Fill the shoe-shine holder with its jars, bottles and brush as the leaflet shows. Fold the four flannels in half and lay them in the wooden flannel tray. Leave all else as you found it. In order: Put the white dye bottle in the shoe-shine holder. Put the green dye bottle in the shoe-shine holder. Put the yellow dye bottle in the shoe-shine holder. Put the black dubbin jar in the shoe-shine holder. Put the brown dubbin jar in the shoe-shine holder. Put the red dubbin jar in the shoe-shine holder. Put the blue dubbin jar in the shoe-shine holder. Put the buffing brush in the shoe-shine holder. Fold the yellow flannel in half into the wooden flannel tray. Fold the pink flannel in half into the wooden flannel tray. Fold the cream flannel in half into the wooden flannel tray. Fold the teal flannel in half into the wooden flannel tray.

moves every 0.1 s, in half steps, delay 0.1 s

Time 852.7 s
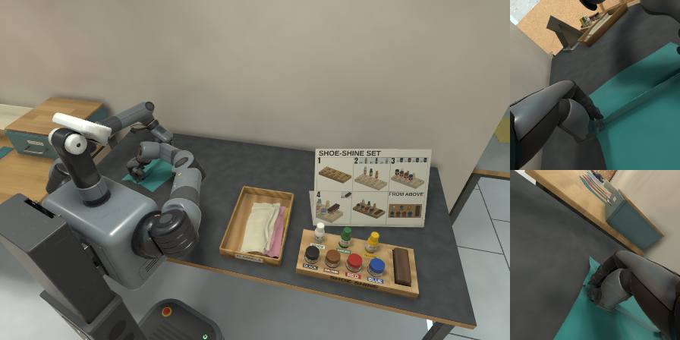C542 R356749521497600502413496550000t518538621i524553625m506549623r486543556e437678449 L382744566503600499408503539000t518467622i523454623m506460621r486457556e324682500

R501486497500498500500 L500496500
R505470497t502526488i498481492 L502488499
R510454493500496500500i498480492m500486492 L505472497500498500500
R515446485500494500500t502527488 L509456495
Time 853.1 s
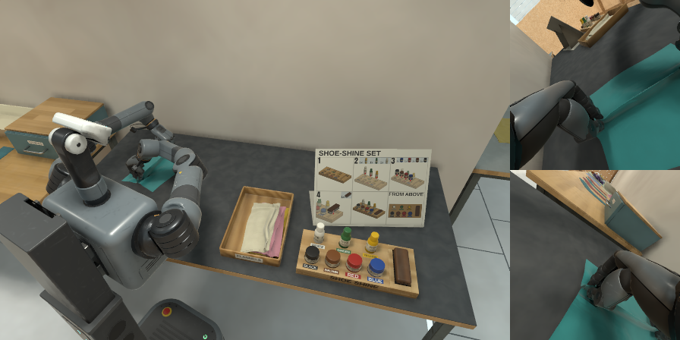C542 R357744521497600502413496549000t518538622i524553625m506547623r486543556e439676449 L382743566503600499408503538000t518467622i523454623m506460621r486457556e324681500

R520444478498494501500 L511448492501496502500
R524446473498494501500t503529487i498480491m500486491 L513448486
R530450471500494500500 L517450482500496500500
R532454467500494500500m500485491 L521454475
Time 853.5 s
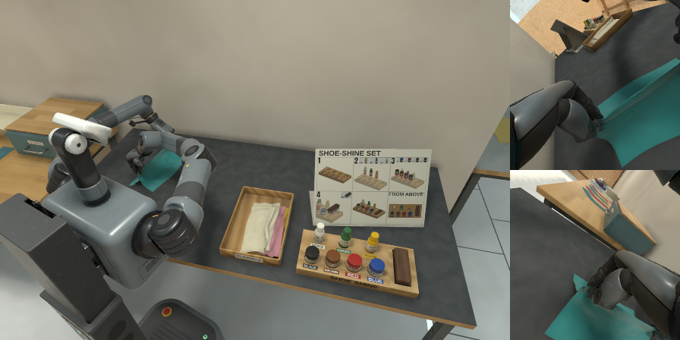C542 R362733516497600502411496545000t518537622i524552625m506547624r486543556e448667449 L384732563502600499407502536000t518467622i523454623m506460621r486457556e320677499

R533460464498492501500 L523460472500498500500e480478492
R536466461497492499500 L525464471500496500500e484478495
R537474460497494499500 L527472470e486484494
R537480460 L530478466500498500500e485488492
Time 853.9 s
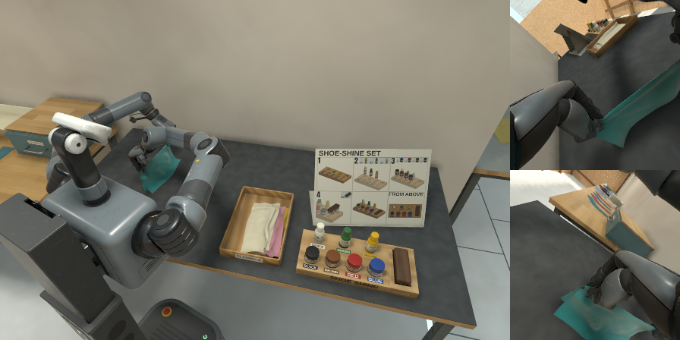C542 R369724509497600502408496540000t518537623i524552625m506547624r486543556e459659447 L390724557502600499406502534000t518467622i523454624m506460621r486457556e316673498

R540484456498496501500 L531482465500498500500e488486495
R542484455e550474475 L534482462500498500500e491490496
R542484455500496500500 L536482461
R543486452499494498500 L537486458500498500500
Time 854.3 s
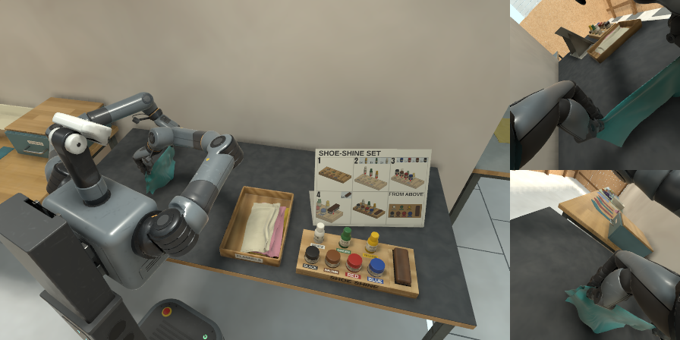C542 R378720500496600502408496538000t518537623i524552625m506547624r486543556e470653442 L397720549502600499405502532000t518467622i523454624m506460621r486457556e313670497

R544490451497494499500 L537488458500496500500
R544490451 L538488457
R544494451497496499500 L538490457500498500500
R544496451 L538494457500498500500
